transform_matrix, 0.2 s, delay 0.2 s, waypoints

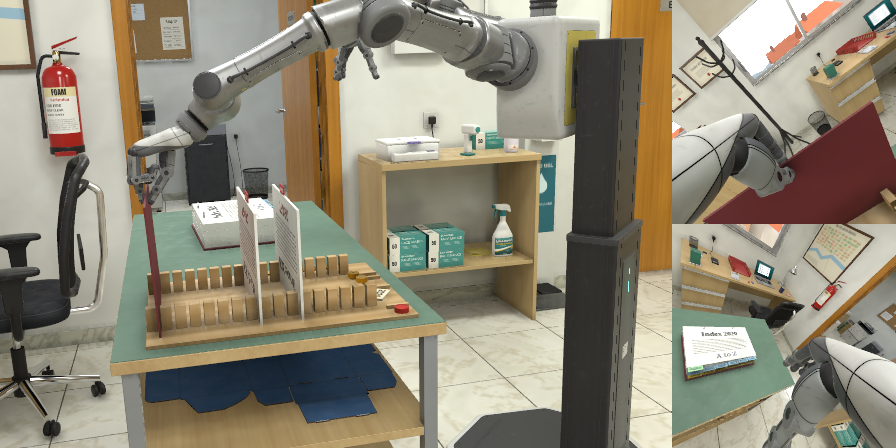R 557 77 1283, 0 0 -100, 100 0 0, 104, tips 9 -10 133, 25 112 135, 7 113 135, -11 113 131. L 501 883 1086, 13 16 -98, -64 -74 -21, 0, tips 17 -43 133, 18 -57 135, 7 -47 75, -11 -44 67. Base. Camera -584 1764 1333, 57 -79 -23, -81 -58 -3
right matrix: 0.000 1.000 -0.002 0.557 1.000 0.000 -0.002 0.077 -0.002 -0.002 -1.000 1.283; gripper: 0.104; thumb: 0.009 -0.010 0.133; index: 0.025 0.112 0.135; middle: 0.007 0.113 0.135; ring: -0.011 0.113 0.131
left matrix: 0.754 -0.644 0.133 0.501 -0.657 -0.737 0.156 0.883 -0.003 -0.205 -0.979 1.086; gripper: 0.000; thumb: 0.017 -0.043 0.133; index: 0.018 -0.057 0.135; middle: 0.007 -0.047 0.075; ring: -0.011 -0.044 0.067
base: 0.000 0.000 0.000

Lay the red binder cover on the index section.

right matrix: 0.000 1.000 -0.001 0.557 1.000 0.000 -0.001 0.076 -0.001 -0.001 -1.000 1.283
left matrix: 0.754 -0.642 0.137 0.513 -0.657 -0.737 0.160 0.867 -0.002 -0.211 -0.978 1.156; thumb: 0.021 -0.076 0.116; index: 0.025 -0.025 0.116; middle: 0.007 -0.047 0.070; ring: -0.011 -0.045 0.062
